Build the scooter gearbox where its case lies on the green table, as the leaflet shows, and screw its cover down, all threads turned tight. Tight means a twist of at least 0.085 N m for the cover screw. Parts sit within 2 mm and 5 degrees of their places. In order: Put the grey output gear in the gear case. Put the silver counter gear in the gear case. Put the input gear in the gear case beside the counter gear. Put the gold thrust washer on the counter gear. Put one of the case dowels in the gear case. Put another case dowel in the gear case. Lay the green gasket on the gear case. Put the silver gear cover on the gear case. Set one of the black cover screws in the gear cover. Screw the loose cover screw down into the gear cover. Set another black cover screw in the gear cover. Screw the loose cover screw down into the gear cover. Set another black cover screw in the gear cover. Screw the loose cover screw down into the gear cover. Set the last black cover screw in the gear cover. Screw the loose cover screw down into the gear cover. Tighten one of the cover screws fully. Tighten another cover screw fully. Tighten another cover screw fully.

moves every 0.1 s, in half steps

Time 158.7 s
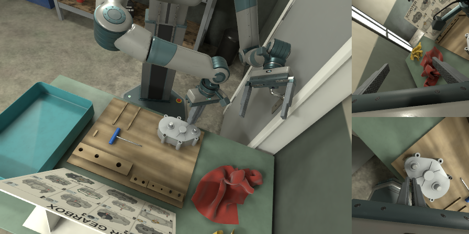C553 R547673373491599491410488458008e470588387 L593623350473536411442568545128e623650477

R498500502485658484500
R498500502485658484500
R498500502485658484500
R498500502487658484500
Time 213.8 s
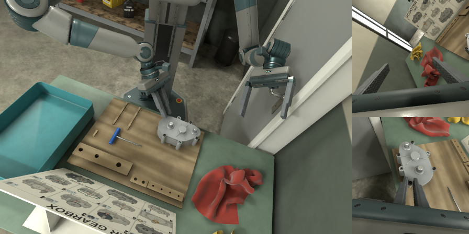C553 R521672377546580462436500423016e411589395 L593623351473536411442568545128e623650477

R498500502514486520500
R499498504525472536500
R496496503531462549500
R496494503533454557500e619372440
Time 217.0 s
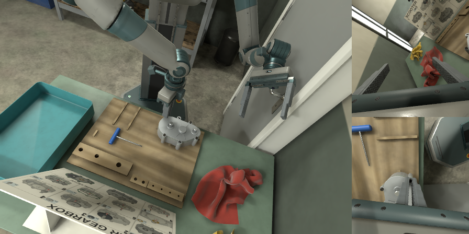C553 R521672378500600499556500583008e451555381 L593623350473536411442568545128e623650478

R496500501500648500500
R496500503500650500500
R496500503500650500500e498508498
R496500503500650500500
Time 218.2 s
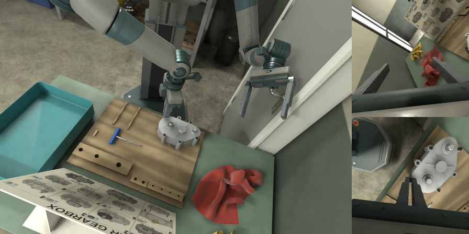C553 R520672378499600500509500400008e448560381 L593623351473536411442568545128e623650478

R498500502500650500500e496516501
R498500502500650500500
R498500502500648500500
R498500500500648500500e494514501
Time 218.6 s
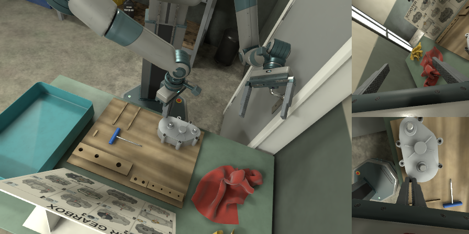C553 R520672378500600501433500426008e447562381 L593623351473536411442568545128e623650477

R498500500500648500500
R498500500500650500500
R498500500500650500500
R498500500500650500500e488516502
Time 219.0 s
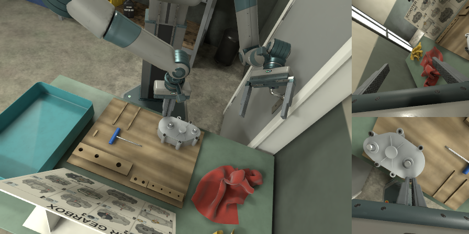C553 R520672378500600501400500498008e445565382 L593623351473536411442568545128e623650477

R496500501500650500500
R496500501498650500500
R496500501498650500500
R496500501500642500500e494522503
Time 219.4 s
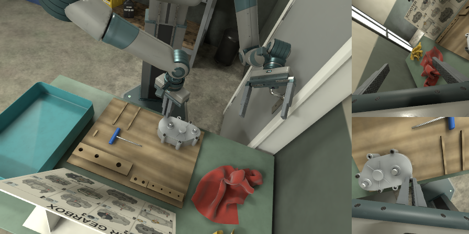C553 R521672378501600500431500572008e443568382 L593623351473536411442568545128e623650477

R496500501500604500500
R496500501500560500500
hold
hold
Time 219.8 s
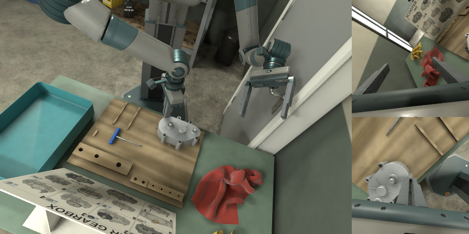C553 R521672378501600500468500595008e443569382 L593623351473536411442568545128e623650477

hold
hold
R496500501500454500510
R496500501500406500507
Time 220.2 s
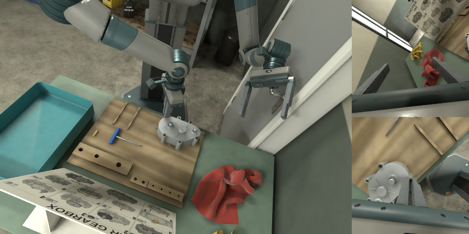C553 R520672378501600500467500594017e443569382 L593623351473536411442568545128e623650477

R498498502500368500500e516484497
R500496502498352500500
R500496502498350500500
R498498502500348500500e516482497
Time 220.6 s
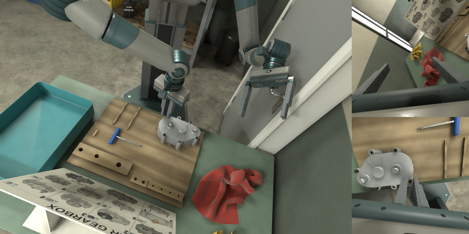C553 R520672378500600500417500556015e444566382 L593623350473536411442568545128e623650478

R498498502500348500500
R498498502500348500500
R496498503500350498500e512486498
R498498502500350498500
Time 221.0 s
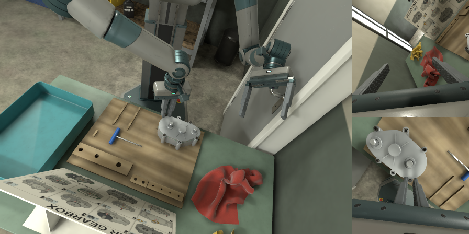C553 R520673378500600500406500466015e446564382 L593623350473536411442568545128e623650478

R498498502500350500500
R498498502500348500500
R498498502500346500500e510486498
R498498500500344500500 Le499502494
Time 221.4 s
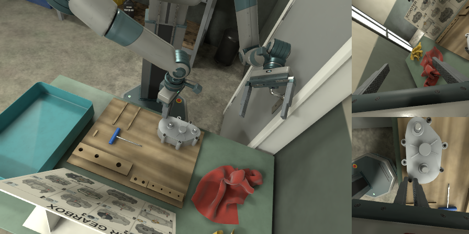C553 R520672378500600500452500412015e447562381 L593623350473536411442568545128e623650477

R498498500500344500500
R498496502500342500500
R498498502500342500500
R496498503500340500500
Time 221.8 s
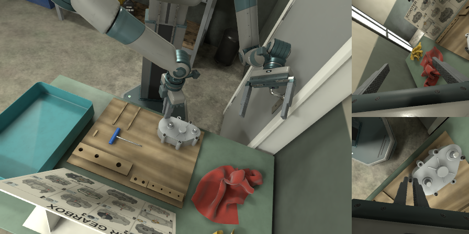C553 R520672378499600500545500411015e449559381 L593623351473536411442568545128e623650477

R498498500500342500500e508488499
R498498500500344500500
R498498502500346500500
R498498502500348500500
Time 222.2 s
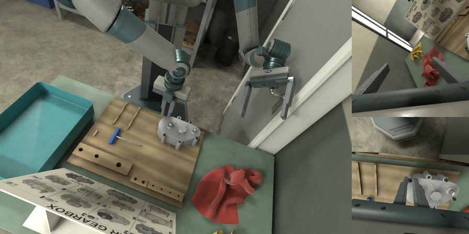C553 R520672378500600500597500476015e450557381 L593623350473536411442568545128e623651477

R498498502500348500500e508494499
R498498502500348500500
R498498502500360500500
R498500502498400500500
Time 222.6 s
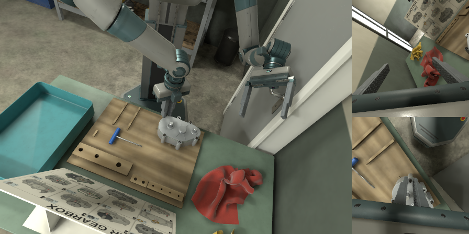C553 R520672378500600500583500555015e450556381 L593623351473536411442568545128e623650477

R498500500498444500500
R498498500
R498498500500494500500
hold
